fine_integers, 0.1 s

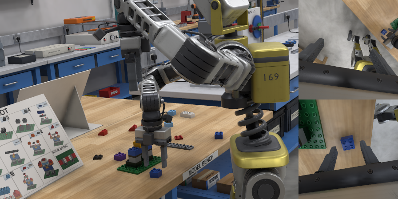R 308 13 46, 1 0 -100, -93 36 0, 54. L 311 290 380, 0 0 -100, 0 -100 0, 110. Base. Camera 144 1558 628, 10 -97 -23, -99 -9 -8
30774,1325,4635,-17777,25837,-30,5440,31059,29034,38000,-31416,-19,5,11000,0,0,0

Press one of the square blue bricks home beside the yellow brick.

30853,1262,3235,-17771,25837,-17,4640,31058,29034,37998,-31416,-21,7,11000,0,4,3
